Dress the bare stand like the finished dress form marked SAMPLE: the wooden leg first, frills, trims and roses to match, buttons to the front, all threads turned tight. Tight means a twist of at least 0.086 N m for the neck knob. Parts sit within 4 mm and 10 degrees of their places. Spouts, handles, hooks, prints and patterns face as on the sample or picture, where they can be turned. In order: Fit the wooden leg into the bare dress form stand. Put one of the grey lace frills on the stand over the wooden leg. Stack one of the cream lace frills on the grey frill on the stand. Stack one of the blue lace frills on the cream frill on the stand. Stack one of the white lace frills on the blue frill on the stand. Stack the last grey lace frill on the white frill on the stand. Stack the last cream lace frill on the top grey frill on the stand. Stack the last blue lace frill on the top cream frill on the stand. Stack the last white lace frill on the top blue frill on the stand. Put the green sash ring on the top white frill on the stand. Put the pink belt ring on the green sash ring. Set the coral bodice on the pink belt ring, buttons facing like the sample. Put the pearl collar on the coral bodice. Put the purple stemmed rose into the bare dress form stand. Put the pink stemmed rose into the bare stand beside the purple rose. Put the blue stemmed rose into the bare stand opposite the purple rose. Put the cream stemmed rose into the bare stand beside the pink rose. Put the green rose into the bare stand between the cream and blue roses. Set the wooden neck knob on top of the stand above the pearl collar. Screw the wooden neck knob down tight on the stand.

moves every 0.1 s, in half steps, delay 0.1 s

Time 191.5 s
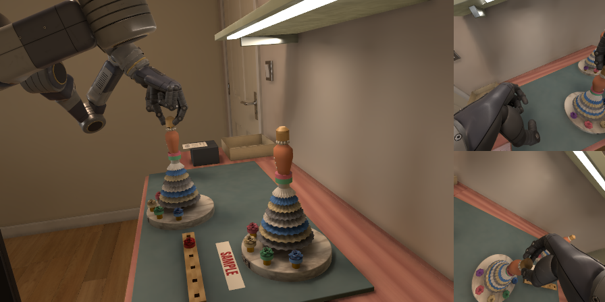C516 R460532454500600501599500486016t514531624i524562626m506562625r490542556l478541551e459478381 L445535508507594466402500480022t517479607i517428608m506456574r490460566l479461560e366540548

R500498498498550500500
R500496498500516500500
R499498496
hold
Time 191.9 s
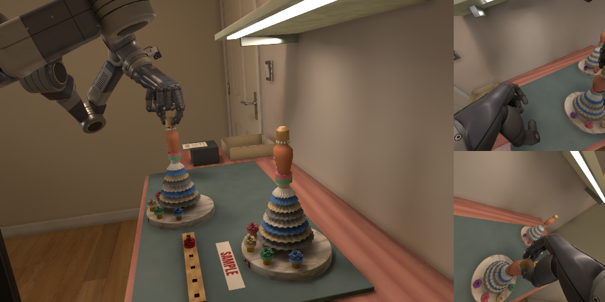C516 R460532454501600500589499455016t514531624i524562626m506562625r490542556l478541551e457472392 L445535508507594466402500480022t517479607i517428608m506456574r490460566l479461560e366540547

Rt501509498i499496499m500497499
R500498498500498502500t500502500i500499500m500499500
R500498498500496502500t500499500i500501500m500501500
Rt500498500i500502500m500503500
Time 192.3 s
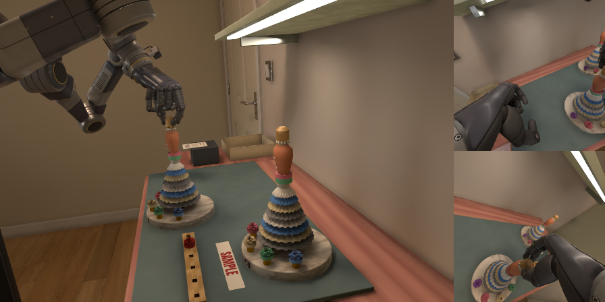C516 R460531454500600500590500456018t514529625i524562626m506563626r490542556l478541551e457473392 L445535508507594466402500481022t517479607i517428608m506456574r490460566l479461560e366540547

R498498498500480500500t500497500i500504500m500504500
R497498496500438500500t500495500i500507500m500506500r500499501l500499501e502490443
R497500494500406500500t501493500i500508500m500507500r501497503l501498503
R497500494502394500500t501495500r500498506l501498505e500512387
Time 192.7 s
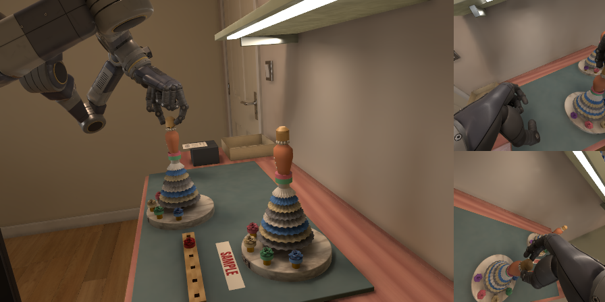C516 R460531454500600500599500486028t514525625i524568626m506568626r490542556l478541551e457471387 L445535508507594466402500480022t517479607i517428608m506456574r490460566l479461560e366540547

R497500494502392502500i499502500m501502500
R497500496500394500500r500500503e490544388
R498498498500400500500r500500502l500501503e484540403
R498498498502408500500t500501500r500500502e483542426
